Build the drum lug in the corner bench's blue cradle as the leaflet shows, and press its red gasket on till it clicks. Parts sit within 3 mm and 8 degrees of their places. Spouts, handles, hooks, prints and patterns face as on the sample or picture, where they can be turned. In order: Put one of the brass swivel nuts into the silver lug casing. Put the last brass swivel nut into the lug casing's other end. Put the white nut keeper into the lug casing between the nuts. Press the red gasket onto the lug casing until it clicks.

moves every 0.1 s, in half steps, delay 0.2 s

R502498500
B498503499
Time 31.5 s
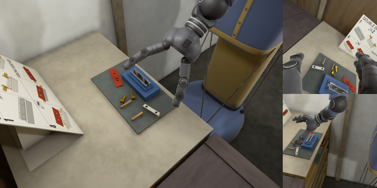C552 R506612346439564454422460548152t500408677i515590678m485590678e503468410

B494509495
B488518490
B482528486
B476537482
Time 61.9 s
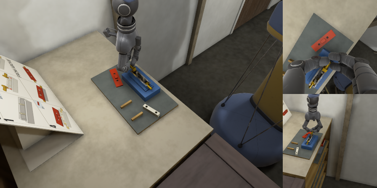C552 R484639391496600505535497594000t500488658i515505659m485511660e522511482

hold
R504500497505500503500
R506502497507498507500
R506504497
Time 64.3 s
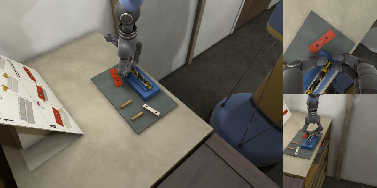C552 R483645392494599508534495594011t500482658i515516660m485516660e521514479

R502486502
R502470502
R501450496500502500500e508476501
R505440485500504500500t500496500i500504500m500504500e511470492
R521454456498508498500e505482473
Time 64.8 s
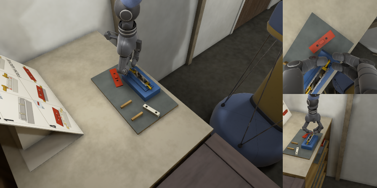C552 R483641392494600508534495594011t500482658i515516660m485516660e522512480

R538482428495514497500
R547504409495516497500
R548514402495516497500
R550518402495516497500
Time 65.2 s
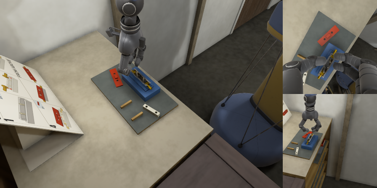C552 R487634384495600506540496592018t500479658i515519660m485520660e523508475

R552518404493518497500e494528430
R549520408494516499500
R546520413494514499500
R540524426495512497500
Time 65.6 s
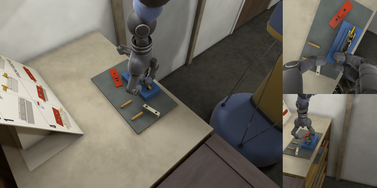C552 R499639361498600503552498585019t500479658i515520660m485520660e521513461

R530526442496510499500
R518526466
R510524486498502500500
R504512497
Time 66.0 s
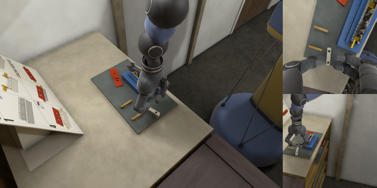C552 R506644347500600501559500581019t500479658i515520660m485520660e521519449

hold
hold
R502502502
R500506502
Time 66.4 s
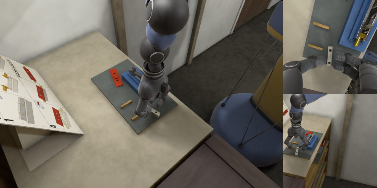C552 R506647346500600500559500581019t500479658i515520660m485520660e521521447

R500512502
R500516500
R502514500
R502508500500500500500
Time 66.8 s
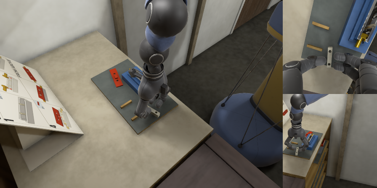C552 R506649346500600500559500581019t500479658i515520660m485520660e520523447

R502502500
hold
Rt500506500i500496500m500496500
Ri500495500m500495500
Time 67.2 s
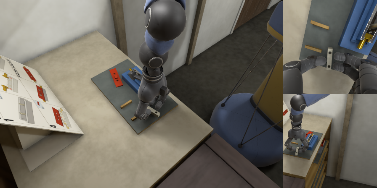C552 R506651346500600500559500581019t500479658i515520660m485520660e520524447

Rt500506500m500495500
Rt500504500i500495500m500495500
Rt500498500i500495500m500495500
Rt500499500i500500499m500499500
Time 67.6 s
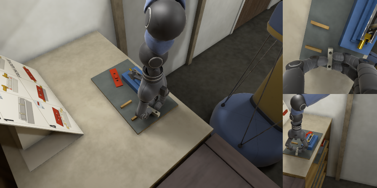C552 R506651346500600500559500581008t500485658i515515660m485515660e520524447

Rt500502498i500500499m500499499
hold
Rt500504499i500498500m500499499
Rt500503499m500498499
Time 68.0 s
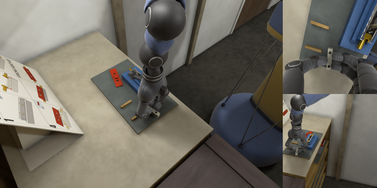C552 R506651346500600500559500581007t500484658i515514659m485514660e520524447

hold
hold
R502488500i500497499
R502472502
R500452510500502500500e505472515
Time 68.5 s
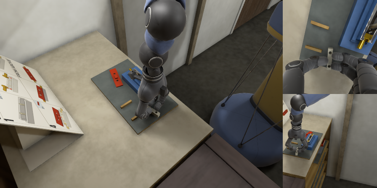C552 R506651346500600500559500581007t500484658i515514660m485514660e520524447

R494438525500506500500t500504498m500497499e505464530
R487438553500512500500e501470555
R479450577500518500500t500505498i500496498e499480575
R475460590500522500500t500505497m500496498e499484587
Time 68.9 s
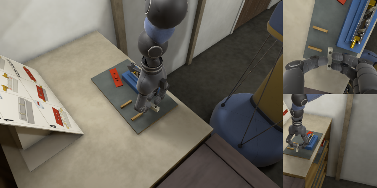C552 R505643349500600500561500579006t500484659i515514660m485514660e521518451

R474466594500522500500
R479472587502520498500
R480480574502516498500
R488494547502510500500
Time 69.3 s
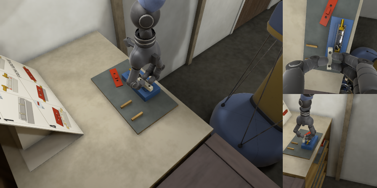C552 R500634367499600499572501570006t500485659i515514660m485514660e521514470

R496506523502506500500
R501508506
hold
R502498500
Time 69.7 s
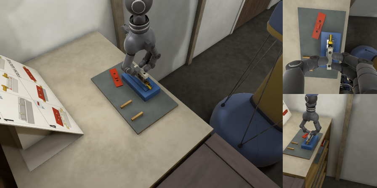C552 R496633378500600500577500563006t500485659i515514660m485514660e521514480

hold
hold
hold
R502498498
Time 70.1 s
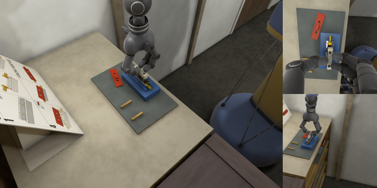C552 R496633379501600500578500563006t500485659i515514660m485514660e521515480

R500500498
R498502500
R500506500
R502508500
R502508500498502500500
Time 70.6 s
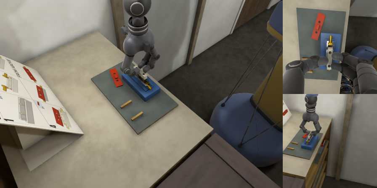C552 R496634378501600500578499563006t500485659i515514660m485514660e521515480

R502508500496502499500
R504510499495500497500
R504510499
R502508498i500495497m500496499
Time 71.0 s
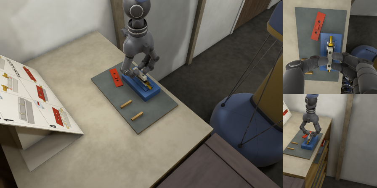C552 R495636378501600499578500562006t500485659i515514660m485514660e520517481

R502506498
R502502500
R502500502502500502500
R502500502505500503500
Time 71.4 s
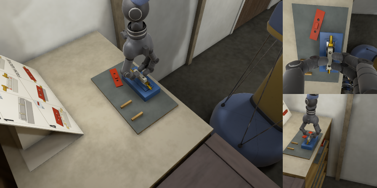C552 R496638378502600498578500563006t500485659i515514660m485514660e520519481

R502502498e499498484
R502506498503500504500e500498486
R504506497
R504504499
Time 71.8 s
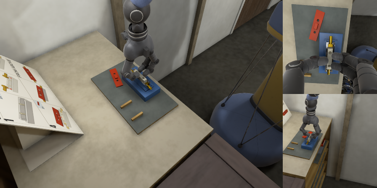C552 R495640379501600500578500563006t500485659i515514660m485513661e520518480

hold
R502498500
hold
hold
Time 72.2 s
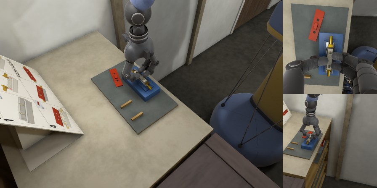C552 R496641379500600500578500563006t500485659i515514660m485513661e520518479

Rt500503499i500497499m500498499
Rt500501500i500499500m500499500
Rt500498500i500502500m500502500
Rt500497500i500503500m500503500
Rt500495500i500505500m500505500
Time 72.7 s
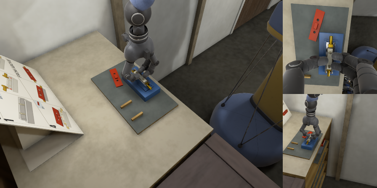C552 R496641378500600500578500563006t500484659i515513660m485513661e520518479

Rm500505500
Rm500503500
hold
R502492500
